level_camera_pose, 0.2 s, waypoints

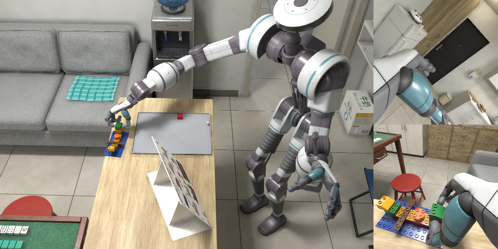R -380 1547 1621, -6 90 -42, -99 1 15, 25, tips 24 27 133, 25 89 135, 9 55 86. L 416 1091 795, -71 16 -69, -70 0 71, 119, tips 21 14 152, 30 -130 154, 6 -130 154. Base. Camera 1616, 0 68 73, 100 0 0
R405887655494590458401501515025t500500500i500500500m500500500 L604773449429516431430500571119t500500500i500500500m500500500 B500500500

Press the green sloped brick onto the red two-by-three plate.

R405883655494590457401501515023t500501500i500499500m499499506 L604773449429516431430500572119
